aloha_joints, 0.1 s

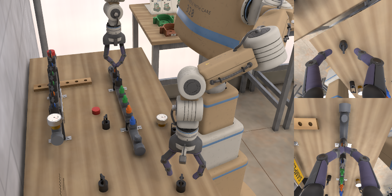R joints 106 25 -118 108 -66 6 6, 368 -206 111, 1 0 -100, -97 25 -1, 0, tips 0 -4 145, 0 10 147. L joints 100 45 -124 75 -64 13 -96, 437 433 70, 1 0 -100, 79 -61 1, 59, tips 0 38 146, 0 -37 147. Torso joints 569. Base. Camera 887 1036 840, -40 -73 -56, -88 47 1
[1.740, 0.782, -2.171, 1.302, -1.117, 0.227, -1.683, 0.46, 0.000, 0.038, 0.146, 0.000, -0.037, 0.147, 1.852, 0.430, -2.053, 1.889, -1.148, 0.111, 0.105, 0.00, 0.000, -0.004, 0.145, 0.000, 0.010, 0.147, 0.569, 0.000, 0.000, 0.000]

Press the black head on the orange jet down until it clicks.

[1.740, 0.778, -2.171, 1.298, -1.119, 0.230, -1.684, 0.47, 0.000, 0.038, 0.146, 0.000, -0.038, 0.147, 1.825, 0.431, -2.065, 1.878, -1.133, 0.101, 0.091, 0.00, 0.000, 0.026, 0.124, 0.000, -0.035, 0.111, 0.568, 0.000, 0.000, 0.000]
